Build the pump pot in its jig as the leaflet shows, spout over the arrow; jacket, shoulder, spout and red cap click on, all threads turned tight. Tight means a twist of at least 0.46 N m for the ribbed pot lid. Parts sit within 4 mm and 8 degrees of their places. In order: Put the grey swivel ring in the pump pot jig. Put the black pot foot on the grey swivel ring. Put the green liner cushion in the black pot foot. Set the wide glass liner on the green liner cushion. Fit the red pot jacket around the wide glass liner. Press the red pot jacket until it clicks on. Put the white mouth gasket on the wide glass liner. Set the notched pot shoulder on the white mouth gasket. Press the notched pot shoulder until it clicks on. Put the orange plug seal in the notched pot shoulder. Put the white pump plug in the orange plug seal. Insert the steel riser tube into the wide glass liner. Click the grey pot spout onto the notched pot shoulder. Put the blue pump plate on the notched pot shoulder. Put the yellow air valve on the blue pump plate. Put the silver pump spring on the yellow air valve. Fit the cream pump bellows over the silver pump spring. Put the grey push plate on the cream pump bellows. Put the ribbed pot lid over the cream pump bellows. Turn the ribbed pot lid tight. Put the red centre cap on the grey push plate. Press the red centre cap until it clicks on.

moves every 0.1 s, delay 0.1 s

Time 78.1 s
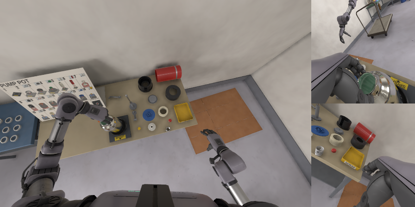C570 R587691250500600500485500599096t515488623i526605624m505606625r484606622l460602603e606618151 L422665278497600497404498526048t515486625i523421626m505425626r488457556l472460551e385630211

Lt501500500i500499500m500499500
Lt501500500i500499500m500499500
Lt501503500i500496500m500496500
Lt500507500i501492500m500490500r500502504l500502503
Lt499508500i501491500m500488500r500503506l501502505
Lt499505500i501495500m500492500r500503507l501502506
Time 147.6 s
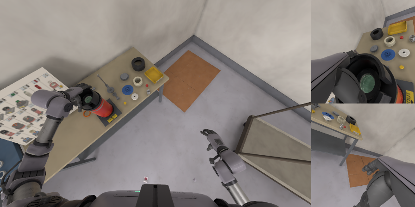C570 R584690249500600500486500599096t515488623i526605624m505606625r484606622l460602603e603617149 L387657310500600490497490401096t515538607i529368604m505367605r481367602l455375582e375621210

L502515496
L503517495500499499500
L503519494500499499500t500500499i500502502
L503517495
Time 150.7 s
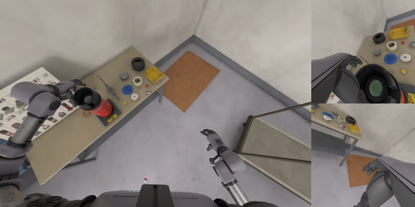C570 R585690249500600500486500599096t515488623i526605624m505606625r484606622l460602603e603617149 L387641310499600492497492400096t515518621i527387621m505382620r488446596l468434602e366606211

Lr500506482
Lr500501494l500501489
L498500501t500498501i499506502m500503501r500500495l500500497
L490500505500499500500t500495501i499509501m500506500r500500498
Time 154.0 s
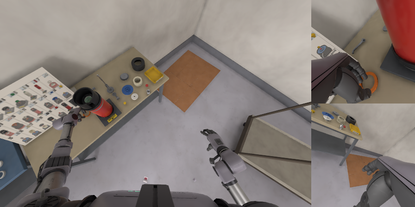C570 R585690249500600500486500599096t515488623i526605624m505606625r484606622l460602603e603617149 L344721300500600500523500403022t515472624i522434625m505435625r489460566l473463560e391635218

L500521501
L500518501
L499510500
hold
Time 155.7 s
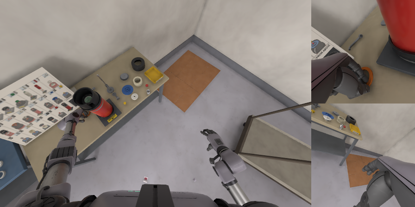C570 R585690249500600500486500599096t515488623i526605624m505606625r484606622l460602603e603617149 L344730301500600500523500403003t515462625i521442625m505445625r489460566l473463559e394635228

Lr500500497
Lr500500497l500499498
Lr500499498
Lr500499498l500499499
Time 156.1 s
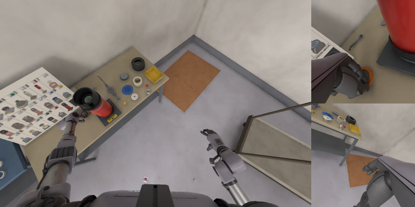C570 R585690249500600500486500599096t515488623i526605624m505606625r484606622l460602603e603617149 L344729301500600500523500403001t515461625i521444626m505445626r489460562l473462556e394635228

hold
Ll500500499
hold
hold
hold
hold
hold
Lr500500501l500500501
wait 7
Lt501492497m500505498
hold
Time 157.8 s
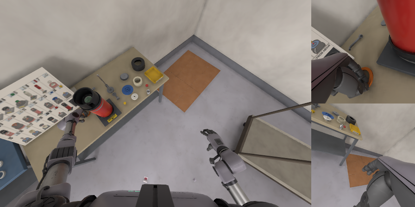C570 R584690249500600500486500599096t515488623i526605624m505606625r484606622l460602603e603617149 L344729301500600500523500403000t515458624i521445625m505446625r489459561l473462556e394635228

Lt501492497i500504498m500505497r500500499l500500499
Lt501490497m500506497
Lt501489496i500505498
L500500499t501488496m500507497r500500499l500499499
L500492499t501487495i500505498r500499498
L500481500
L500467501500499500500t502486494i499507497m500509495l500500499
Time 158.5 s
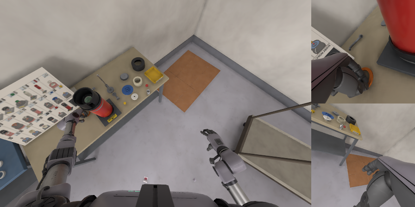C570 R585690249500600500486500599096t515488623i526605624m505606625r484606622l460602603e603617149 L344728301500600500523500403000t515457624i521445625m505446626r488459560l473461554e394636226

L502456504t502485493r500500499l500500498
L504449507500497500500t502483493i499508497m500510495r500500499
L505447509500496500500
L506445511500496499500t502481491i499509496m500511494r500499499l500499499
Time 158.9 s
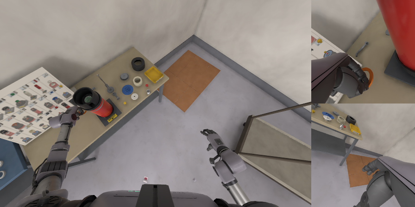C570 R583688253500600500487500599096t515488623i526605624m505606625r484606622l460602603e601615153 L344709308499600500525500403000t515457623i521446625m505446626r488458558l472461553e385631218

L505444511500496499500
L505445511500495500500
L505447511500495500500
L505446511500496499500t503480491r500500499l500500499
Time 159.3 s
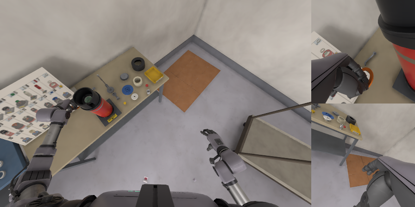C570 R584690249500600500486500599096t515488623i526605624m505606625r484606622l460602603e603617149 L347687307499600500532500405000t515457623i521446625m505446626r488457557l472460552e377624206

L505446511500496499500
L505444511500495500500
L505446510500495500500
L505445511500496499500
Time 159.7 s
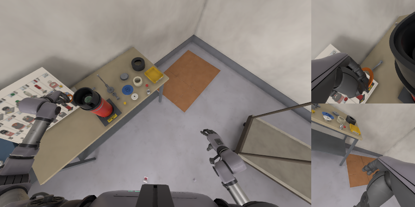C570 R584690249500600500486500599096t515488623i526605624m505606625r484606622l460602603e603617149 L349664311499600500538500408000t515457623i521446625m505446626r488457556l472460551e368611207

L505446511500496499500
L506448510500496500500
L509450509500496500500
L513459506500495500500
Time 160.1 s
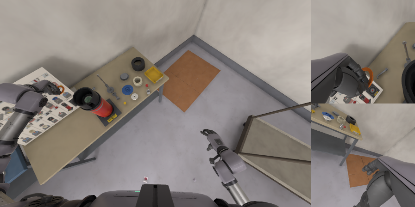C570 R585690249500600500486500599096t515488623i526605624m505606625r484606622l460602603e603617149 L352641316499600500544500410000t515457623i521446625m505446626r488457556l472460551e362597211

L518468503499495500500
L524479499499496500500
L530490496500496500500
L536501491500495500500
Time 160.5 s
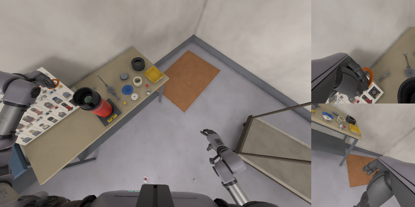C570 R585690249500600500486500599096t515488623i526605624m505606625r484606622l460602603e603617149 L359626317500600500550500414000t515457623i521446625m505446626r488457556l472460551e364601216

L541510488500495500500
L546517486499496500500
L547522485499496500500
L543526487500496500500
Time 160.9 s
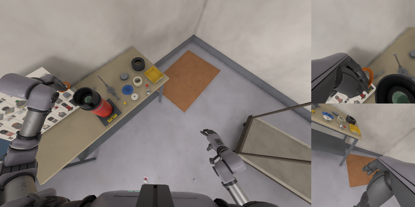C570 R584690249500600500486500599096t515488623i526605624m505606625r484606622l460602603e603617149 L376629313499600500556501417000t515457623i521446625m505446626r488457556l472460551e374617220

L536530488500497500500
L522536492499498500500
L509540497
L501537499
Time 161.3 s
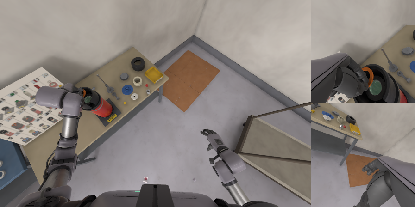C570 R583688253500600500487500599096t515488623i526605624m505606625r484606622l460602603e600615153 L390640314499600500559501420000t515457623i521446625m505446626r488457556l472460551e395637226

L499529500
L499517500
hold
hold
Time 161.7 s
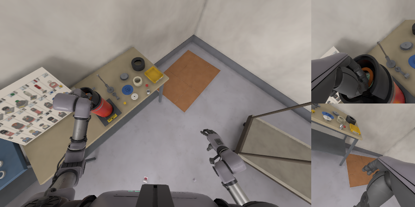C570 R583688253500600500487500599096t515488623i526605624m505606625r484606622l460602603e601615153 L390652314499600500560500420000t515457623i521446625m505446626r488457556l472460551e400641221

hold
L501501500501500500500
L501503499502500501500
L501505498503500502500
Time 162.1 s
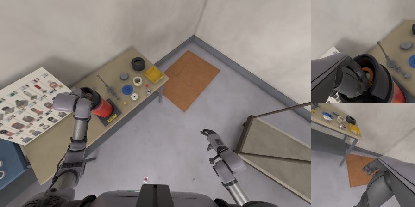C570 R585690249500600500486500599096t515488623i526605624m505606625r484606622l460602603e603617149 L391654308499600500560501420000t515457623i521446625m505446626r488457556l472460551e402644215

L501505498
L501506499502500501500r500500499
L500506500t503484493
L500505500
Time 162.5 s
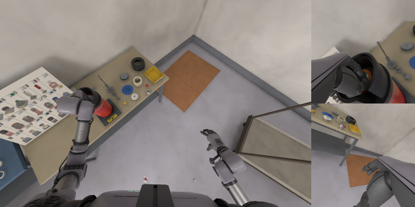C570 R583688253500600500487500599096t515488623i526605624m505606625r484606622l460602603e601615153 L391654313497600503560505420000t514454622i521446624m505449624r488457556l472460551e402643218

hold
L500500500500500500500
hold
hold
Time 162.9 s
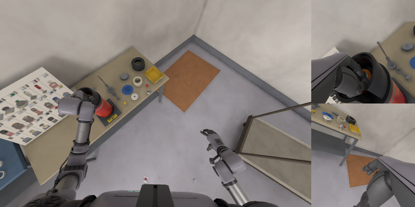C570 R585690249500600500486500599096t515488623i526605624m505606625r484606622l460602603e603617149 L392657307497600504560505420000t515454622i521446624m505449624r488457555l472460551e404645212

hold
hold
hold
L499499501
L497498502
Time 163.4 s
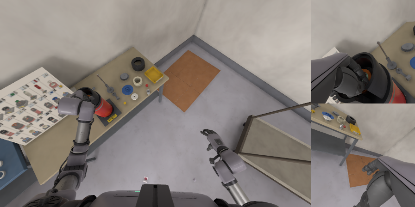C570 R585690249500600500486500599096t515488623i526605624m505606625r484606622l460602603e603617149 L392657307497600504560505420000t515454622i521446624m505449624r488457555l472460551e404645212

L495498503
L495499503
L495500503
L495500503
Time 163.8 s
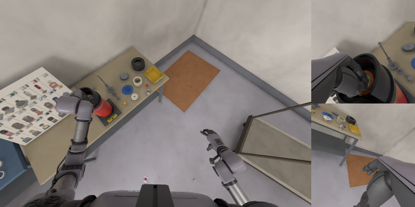C570 R585690249500600500486500599096t515488623i526605624m505606625r484606622l460602603e603617149 L390656309497600504560505420000t515454622i521446624m505449624r488457555l472460551e402644212

L495500503
L495500503
L495501503t503486494i499508498m500507497r500499500
L496502503t501495498i500503499m500502499r500499498l500499498
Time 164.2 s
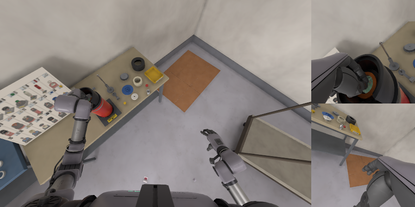C570 R585690249500600500486500599096t515488623i526605624m505606625r484606622l460602603e603617149 L388656310497600504560505420000t515454622i521446624m505449624r488457555l472460551e400643213

L497504502t500503500i500499500m500499500r500499499l500499499
L499505501t500502500m500499500r500501501l500500501
L500506500r500502504l500501503
L502505501i500501500r500502504l500502504
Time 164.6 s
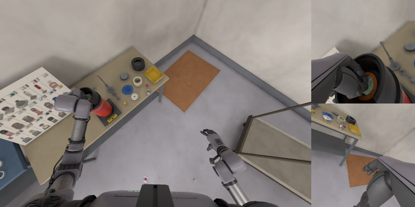C570 R585690249500600500486500599096t515488623i526605624m505606625r484606622l460602603e603617149 L387658311497600504560505420000t515456623i521445625m505448625r488457555l472459550e399642213

L503502503m500501500r500501504
L505500504t500505502i500499501m500500501r500502509l501502507
L505500503t499501502i500502501m500502501
L505500503i500504500
